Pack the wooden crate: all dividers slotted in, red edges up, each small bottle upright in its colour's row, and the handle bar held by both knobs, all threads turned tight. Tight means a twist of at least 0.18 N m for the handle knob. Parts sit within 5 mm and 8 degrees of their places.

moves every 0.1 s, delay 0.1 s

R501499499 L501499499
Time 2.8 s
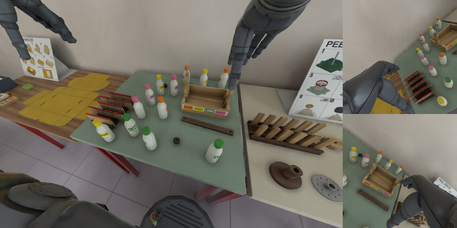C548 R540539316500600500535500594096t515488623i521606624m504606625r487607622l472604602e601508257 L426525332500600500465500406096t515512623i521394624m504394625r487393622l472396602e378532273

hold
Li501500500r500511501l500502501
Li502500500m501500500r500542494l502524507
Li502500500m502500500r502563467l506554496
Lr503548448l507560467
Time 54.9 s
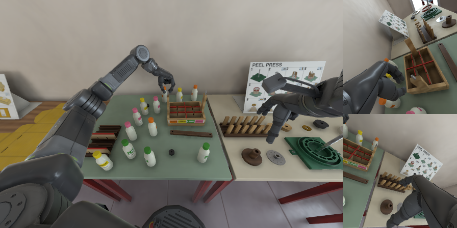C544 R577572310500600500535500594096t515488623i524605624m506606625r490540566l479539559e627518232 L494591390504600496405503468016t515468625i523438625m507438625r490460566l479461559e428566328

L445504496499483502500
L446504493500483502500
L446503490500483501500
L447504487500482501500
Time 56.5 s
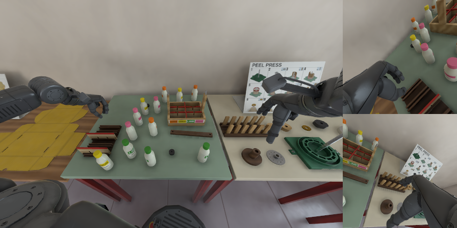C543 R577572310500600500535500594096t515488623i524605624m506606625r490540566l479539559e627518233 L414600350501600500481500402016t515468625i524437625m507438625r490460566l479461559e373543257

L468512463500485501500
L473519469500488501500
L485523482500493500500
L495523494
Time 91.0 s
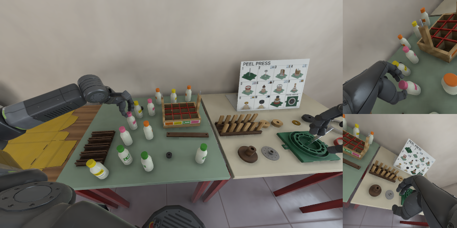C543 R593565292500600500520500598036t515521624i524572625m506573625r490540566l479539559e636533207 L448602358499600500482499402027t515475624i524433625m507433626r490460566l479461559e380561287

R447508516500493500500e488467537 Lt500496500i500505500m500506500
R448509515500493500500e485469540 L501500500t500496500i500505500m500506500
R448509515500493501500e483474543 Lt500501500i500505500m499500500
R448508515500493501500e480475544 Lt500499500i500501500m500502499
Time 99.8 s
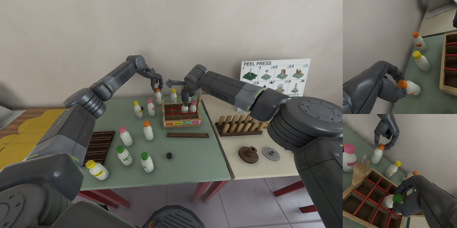C544 R522601377502600500492500600021t516527625i524563625m506562625r490543556l478542551e575552291 L480603414500600500435500424020t515472624i524436626m507438626r490460566l479461559e429565328

R501486498500503500500t500498500i500503500m500503500 Lt501490498r500500497l501500497
R503473498500506500500t500495500i500505500m500507500r500499501l500499501 L500497498t501490498i499505499m500504499l501499497
R507459496500510500500t500497500r500499502 L501485497500503500500t501491498i499506498r500500497
R512451494500514501500t500501500i500501500m501503500r500498506l501498505 L502471495500506500500r500500497l500500498
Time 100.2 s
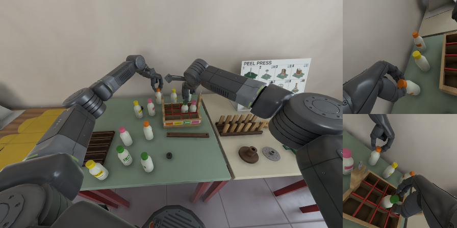C544 R523595376502600500499500600029t516524625i524568625m506567625r490542557l478541551e575549291 L480603414500600500435500424018t515470624i524436626m506438626r490460563l479461556e429565328

R519449491500516501500t500498500i500504500m501504500r500499504l501499504e502471494 L508458488500511500500m500504498r500500497l500500498
R524455489500516501500r500497504e504472493 L513455479500516500500r500500497l500499498e505489501
R523466491500514500500r500499505l501499503 L520461469500519500500t501490497i498506498r500500497l500499498e499488500
R518481493500510500500 L523476461500520501500t501488497i498507498r500499497l500499498e492494497
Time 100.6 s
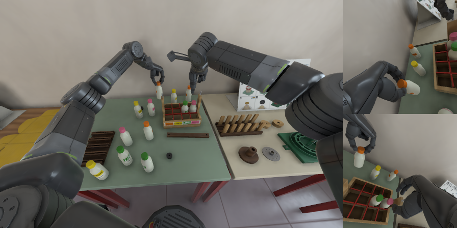C544 R531575373500600500521500598035t515522625i524572625m506572626r490540562l479540556e576538288 L484587409501600500422501437018t515470625i524437625m507438625r490460559l479460554e430560329

R509491496500505500500l500499502 L526488456500519500500m499504498l500499498e488500496
Rl500500502 L527499454499518500500
R500499498 L523505461499515500500r499499499l500499499
L517505471500511500500
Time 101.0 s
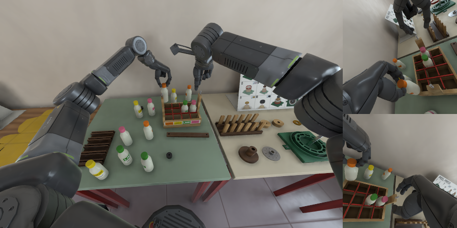C544 R534572372500600500527500596036t515521625i524572625m507572626r490540566l479539559e578534287 L495584390500600500407500462017t515470624i524437625m506438625r490459557l478458551e425561327

L509504484500506500500
Lr500498499
L501499498
L501499499499500499500
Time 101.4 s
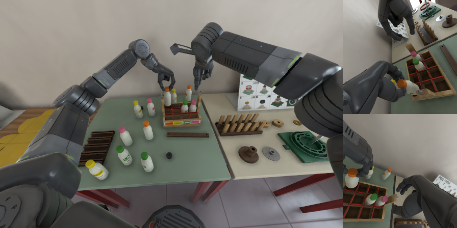C544 R534572372501600500527500596036t515521625i524572625m507572626r490540566l479539559e578534287 L497585386500600500406500467017t515470624i524437625m506438625r490457556l478458551e425562327

hold
L501498498500500500500
L501498498
hold
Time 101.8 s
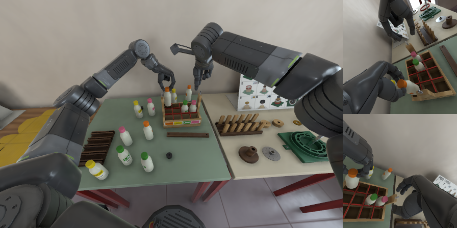C544 R534572372501600500527500596036t515521625i524572625m507572626r490540566l479539559e578534287 L497585386500600500406500467017t515470624i524437625m506438625r490457556l478458551e425562327

hold
R501498498
hold
hold
R501499498
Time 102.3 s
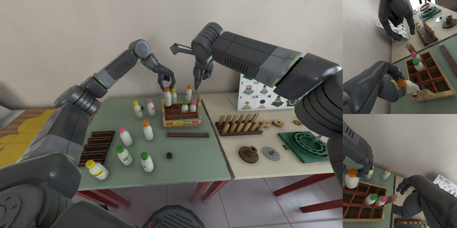C544 R534572372501600500527500596036t515521625i524572625m507572626r490540566l479539559e578534287 L497585386500600500406500467017t515470624i524437625m506438625r490457556l478458551e425562327

hold
R501499498
L501499499
L501501499498500500500
L500505500
L500510500498499501500
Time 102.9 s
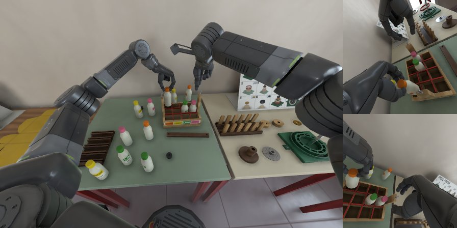C544 R534572372501600500527500596036t515521625i524572625m507572626r490540566l479539559e578534287 L497586387500600498406500467017t515470624i524437625m506438625r490457556l478458551e425562327

L500518499
L501527498
L500529498
L500524499
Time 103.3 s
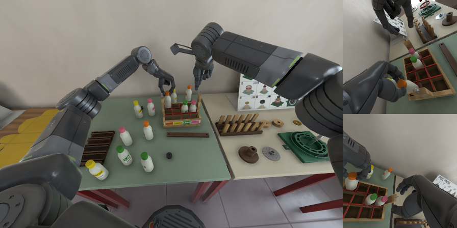C544 R534572372500600500527500596036t515521625i524572625m507572626r490540566l479539559e578534287 L497595387499600497406498466017t515470624i524437625m506438625r490457556l478458551e425567326

L500515499t500494499i499504499m500502500
L501507498t500501500i500501500m500501500
Li500499500m500499500
Lt500501500i500498500m500498500
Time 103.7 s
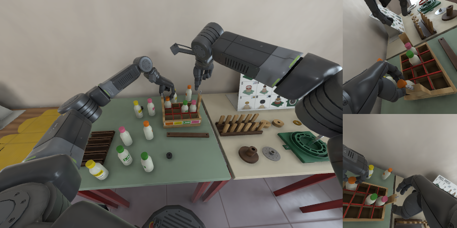C544 R534572372501600500527500596036t515521625i524572625m507572626r490540566l479539559e578534287 L497601387500600497406499466019t514472625i524436626m506438625r490457556l478458551e424569326

L500493499t500501500i500497500m500497500
L500481498t500502500i500497500m500497500e501490501
L498466496500501500500t501505500i500496500m500495500r500502504l501502502e499482501
L494455492t501504500r500501503l500501503
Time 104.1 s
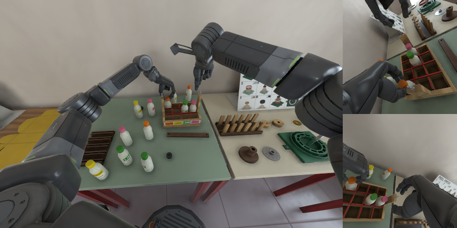C544 R534573372501600500527500596036t515521625i524572625m507572626r490540566l479539559e578534287 L497597387499600497406498467025t514473625i524433626m506434625r490457556l478458551e424566326

L488452486500501500500r500502507l500502506
L482454480501502499500r500500504l500501504
L474462474501503500500t500502500i500497500m501497500r500500504l500500502
L469471469500504500500r500500502l500500502
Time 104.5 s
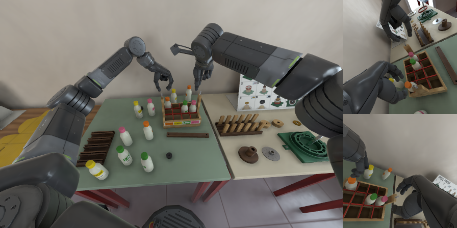C544 R534572372500600500527500596036t515521625i524572625m507572626r490540566l479539559e578534287 L491579381500600498405499469031t515476625i524430626m506431625r490459563l478460557e417560324

L466480465500505500500r500500502
L464488462500505500500m500499500
L463494461500505500500r500501501l501500501
L463498461500505500500r500501501e461499468
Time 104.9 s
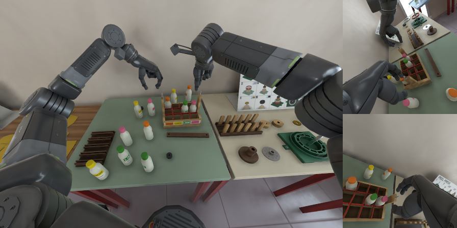C544 R534572372500600500527500596036t515521625i524572625m507572626r490540566l479539559e578535287 L476571367500600499403500475035t515478625i524427626m507428625r490459565l478460558e403559314

L463499462500505500500r500501501
L463499462500504500500
L468500466500504500500
L476502475500503500500
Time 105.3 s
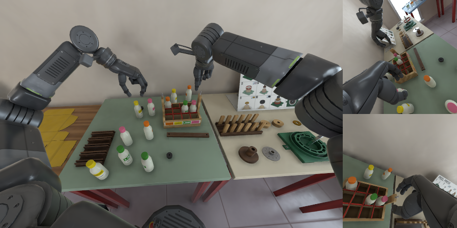C544 R534572372500600500527500596036t515521625i524572625m507572626r490540566l479539559e578535287 L463571353500600500402500480035t515478625i524427626m506428625r490460566l479460559e391558303

L486503485
hold
L500500498
L501499499
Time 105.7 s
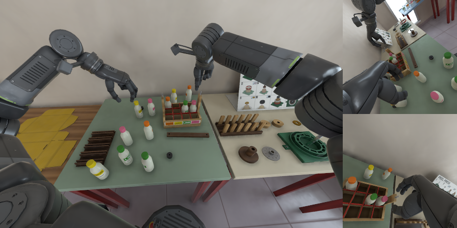C544 R534572372500600500527500596036t515521625i524572625m507572626r490540566l479539559e579535288 L456572347500600500402500483035t515478625i524427626m506428625r490460566l479460559e385558295

hold
B501502504
B502507515
B504515531
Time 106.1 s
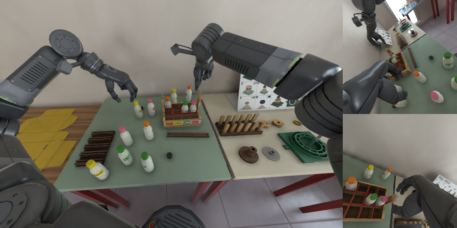C544 R534572372500600500527500596036t515521625i524572625m507572626r490540566l479539559e578535288 L456572347500600500402500483035t515478625i524427626m506428625r490460566l479460559e385558295

L498500500500501500500 B506523547
B508529559
L498500500500500500500 B509533568
B509535573
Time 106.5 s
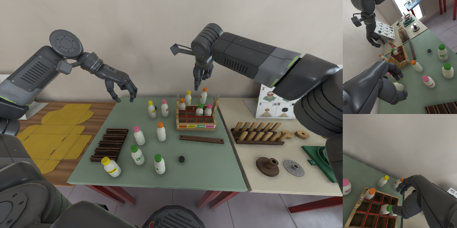C544 R534572373500600500527500596036t515521625i524572625m507572626r490540566l479539559e577535288 L455572347500600500401500484036t515478625i524427626m506428625r490460566l479460559e384558295

B509534571
L502497496 B509532566
B507527556
B505520543
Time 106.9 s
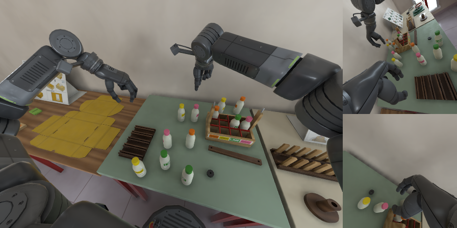C544 R534572372501600500527500596036t515521625i524572625m507572626r490540566l479539559e577534289 L456572346500600500401500483036t515478625i524427626m506428625r490460566l479460559e383558293

B504513527
B502505512
hold
hold
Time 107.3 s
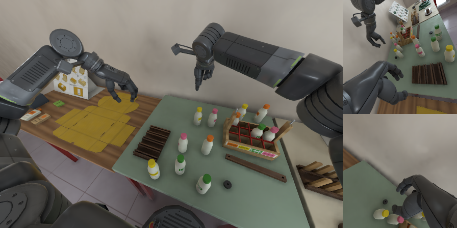C544 R535572372501600500527500596036t515521625i524572625m507572626r490540566l479539559e580534287 L457572346500600500401500483036t515478625i524427626m506428625r490460566l479460559e386558295

hold
hold
hold
hold
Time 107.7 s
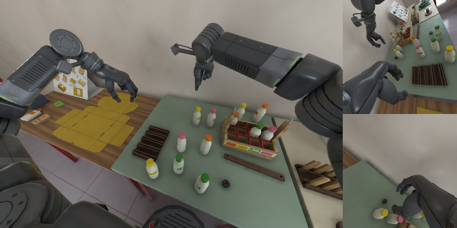C544 R534572372500600500527500596036t515521625i524572625m507572626r490540566l479539559e578535288 L456572347500600500401500483036t515478625i524427626m506428625r490460566l479460559e385558295

hold
R503499498
R511499498
R522499498 L500499499
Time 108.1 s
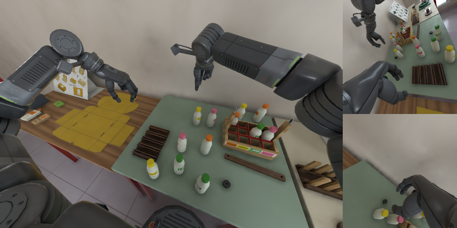C544 R534572372500600500527500596036t515521625i524572625m507572626r490540566l479539559e579535287 L456572347500600500401500483036t515478625i524427626m506428625r490460566l479460559e385558295

R537502498500501500500
R548506497500502500500
R554509497e534506487
R555509497500502501500
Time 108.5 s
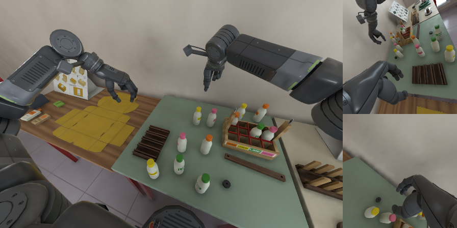C544 R550574372501600500528500596036t515521625i524572625m507572626r490540566l479539559e592537283 L456572347500600500401500483036t515478625i524427626m506428625r490460566l479460559e385558295

R554509497
R553509497500502500500
R553509497
R553509497500502500500e522507487
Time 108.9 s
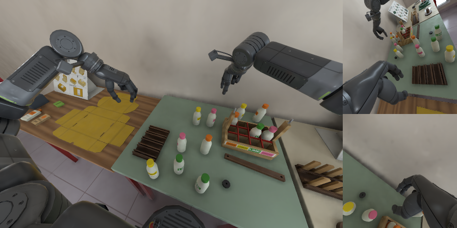C544 R572579371500600500531500595036t515521625i524572625m507572626r490540566l479539559e604541278 L456573347500600500401500483036t515478625i524427626m506428625r490460566l479460559e385558295

R554510497e521508486
R552513497501501500500e520509486
R545523498501501500500
R534532498500501500500
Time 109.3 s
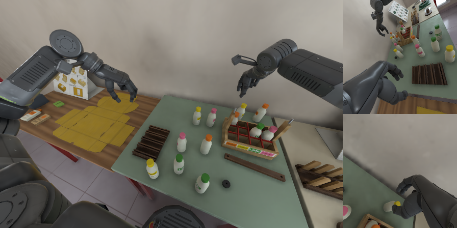C544 R591583371500600500532500595036t515521625i524572625m507572626r490540566l479539559e610544273 L455572347500600500401500483036t515478625i524427626m506428625r490460566l479460559e385558295

R520533498500501500500
R509525498
R502513499
hold
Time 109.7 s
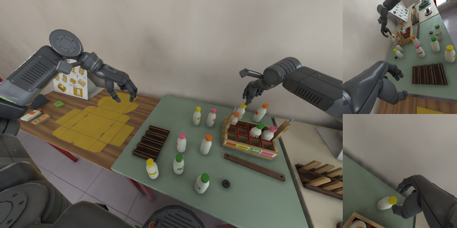C544 R601596371500600500533500594036t515521625i524572625m507572626r490540566l479539559e614551271 L455572347500600500401500483036t515478625i524427626m506428625r490460566l479460559e384558295

R500499499
hold
R501500498 L502499497
R501505499 L506499488500504500500
